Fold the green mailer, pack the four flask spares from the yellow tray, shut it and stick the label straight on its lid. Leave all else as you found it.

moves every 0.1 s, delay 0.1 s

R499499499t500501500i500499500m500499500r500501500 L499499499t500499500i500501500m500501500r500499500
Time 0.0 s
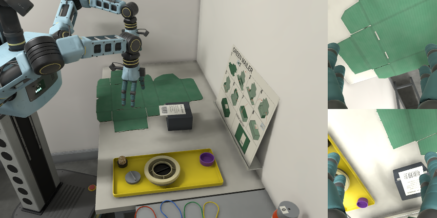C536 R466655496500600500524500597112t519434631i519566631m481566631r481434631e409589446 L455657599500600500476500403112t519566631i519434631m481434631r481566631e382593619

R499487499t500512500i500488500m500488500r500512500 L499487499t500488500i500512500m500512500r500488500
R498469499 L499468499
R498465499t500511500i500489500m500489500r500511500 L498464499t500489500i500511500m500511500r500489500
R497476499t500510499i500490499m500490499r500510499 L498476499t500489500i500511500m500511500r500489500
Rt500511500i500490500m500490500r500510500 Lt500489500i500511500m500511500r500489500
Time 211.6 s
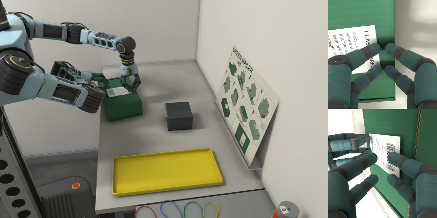C536 R425677546582553522449585486013t518486631i519515631m481515631r481486631e428645474 L455682554503600501596497526006t519511631i519490630m481492630r481511631e387627590

L511506505i500497502m500497501
L512506505i500496502m500496501
L512506505m500495502
L512505505i500497503m500495502
L509505504m500495502
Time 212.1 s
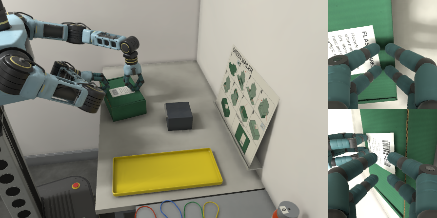C536 R426677546582553522449585486013t518486631i519515631m481515631r481486631e428645474 L460683556502600501596498526006t519511631i519489630m481491630r481511631e389626587

Li500496503m500495502
hold
Lm500496501
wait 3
R500500500
R499500500
Li500497501
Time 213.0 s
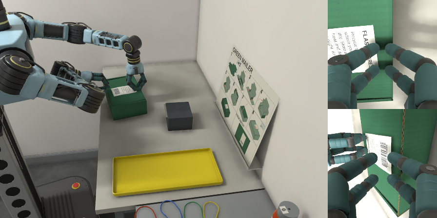C536 R425677546582553522449585486013t518486631i519515631m481515631r481486631e428645474 L462682557502600501596497526007t519511631i519488632m481488631r481512631e390626586

hold
hold
R507496480499499504500 L500500501
R514491460497497508500 L497494500m500498501
R519488445497496511500 L483493499500496499500
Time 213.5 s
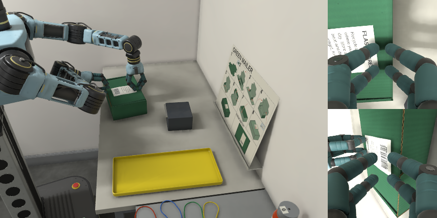C536 R426676543580555523447583485013t518486631i519515631m481515631r481486631e428645473 L462682557502600501596497526007t519511631i519488631m481487631r481512631e390626586

R519486441496496511500 L466493495500493499500i500500501m500501500e480503525
R518486441496497511500 L455497492500493500500i500502499m500502499
R517487445496497510500 L456500490
R512491462 L470504491
R507496480 L486507495i500501500
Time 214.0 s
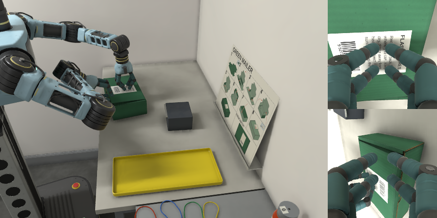C536 R435671518568569524434572477013t518486631i519515631m481515631r481486631e441642446 L448681554504600501594496533006t519511631i519489631m481488631r481512631e382627595

R502499494499500501500 L496508498
L498507500i500499500
L497500500
L493493498
L481493494
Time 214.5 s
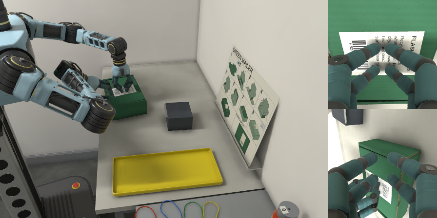C536 R436670516566571524433571476013t518486631i519515631m481515631r481486631e442640440 L445683553503600501594497533006t519511631i519489631m481489631r481512631e381629596

L471496490
L475502491
L486505495
L496507498
L499507499
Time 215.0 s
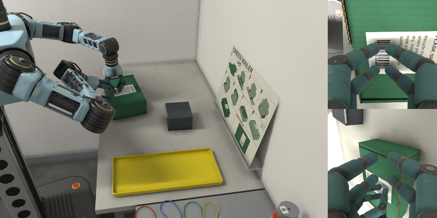C536 R436670516567571524433571476013t518486631i519515631m481515631r481486631e442640440 L437682551503600501594497533007t519511631i519488631m481489631r481512631e377630599

hold
L499503500
hold
Lr500499501
Lt500498500i500503499m500503499r500496499
R500498500t500493500i500506500m500506500r500493500 L499502500t500495498i500509497m500509497r500491497
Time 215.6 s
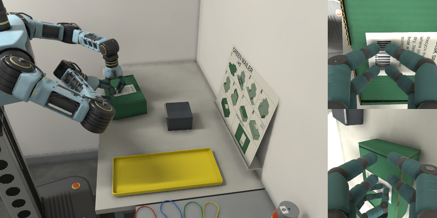C536 R436670516567571524433571476013t518486631i519515631m481515631r481486631e442640440 L437683551503600501594497533006t519511631i519489631m481489631r481512631e377630598

R500490500t500482500i500517500m500517500r500482500 L499496500t500501501i500500501m500500501r500500501
R499483500m500517500 L499488501t500509501i500491501m500491501r500509501
R499484499i500512500 L500480510t500523502i500477502m500477502r500523502
L500477520t500521500i500478500m500478500r500522500
L501476527t500514500i500484500m500484500
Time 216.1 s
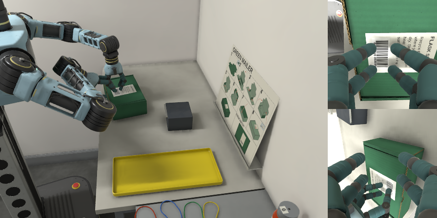C536 R436666516566571524433571476046t518469631i519530631m481531631r481469631e443639441 L437679553503600501594497533027t519523632i519480631m481480631r481521632e377629599

L502476530
R499500500 L502477530t500501500r500503500
L501478528
L500484519
hold
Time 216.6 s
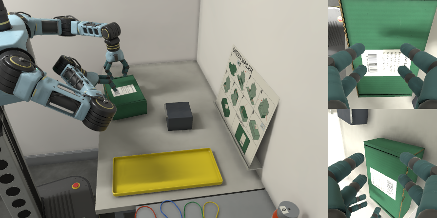C536 R436666516567571524433571476047t518468631i519531631m481532631r481468631e443639441 L438669566503600501594497533047t519532631i519469631m481468631r481532631e372624605

hold
hold
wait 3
R498499499
hold
hold
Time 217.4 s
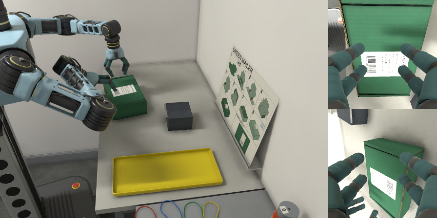C536 R436665516567571524433571476047t518468631i519531631m481532631r481468631e443639441 L438668567503600501594497533047t519532631i519468631m481468631r481532631e372623605

hold
hold
hold
hold
hold
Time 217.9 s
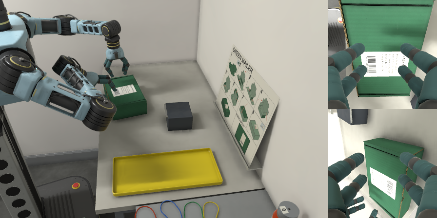C536 R436665516567571524433571476047t518468631i519531631m481532631r481468631e443639442 L438668567503600501594497533047t519532631i519468631m481468631r481532631e372623605

hold
hold
hold
hold
hold
